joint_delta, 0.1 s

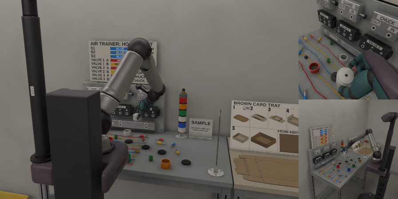R joints 31 41 18 90 45 42 -63, 602 -15 194, -15 40 -90, 94 35 0, 31, tips 15 14 125, 15 75 126, 6 44 69, -10 41 61, -21 40 55. Torso joints 762. Base. Camera -793 -395 641, 95 21 -24, 22 -98 1

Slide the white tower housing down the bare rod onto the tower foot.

R574435483544518526500485t500506499i500495500m500500500r500500500l500500499 B500500500
